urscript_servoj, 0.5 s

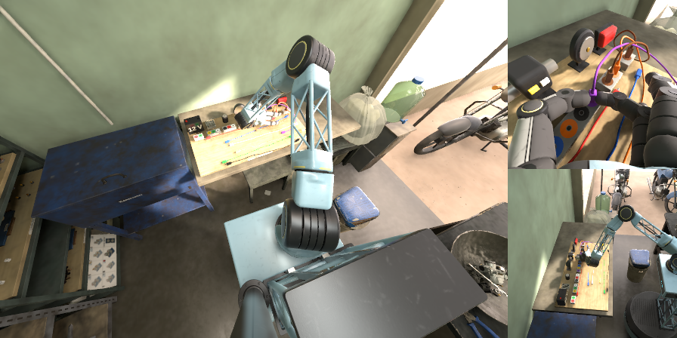R joints 26 62 33 104 55 -72 52, 838 -199 56, 52 -71 -48, -79 -62 5, 6, tips 0 -15 157, 30 94 177, 0 14 158, -30 95 176. Torso joints 554. Camera 1 182 850, 49 -17 -86, -33 -94 0
servoj([0.4452, 1.0748, 0.5707, 1.8222, 0.9557, -1.2506, 0.9012])
rq_move(246)
set_thumb([0.000, -0.015, 0.157])
set_index([0.030, 0.094, 0.177])
set_middle([0.000, 0.014, 0.158])
set_ring([-0.030, 0.095, 0.176])
set_torso([0.554])

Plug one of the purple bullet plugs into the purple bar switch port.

servoj([0.4480, 1.0691, 0.5714, 1.8234, 0.9633, -1.2399, 0.9008])
rq_move(255)
set_thumb([0.000, 0.002, 0.147])
set_index([0.030, 0.094, 0.176])
set_middle([0.000, -0.014, 0.141])
set_ring([-0.030, 0.094, 0.176])
set_torso([0.553])
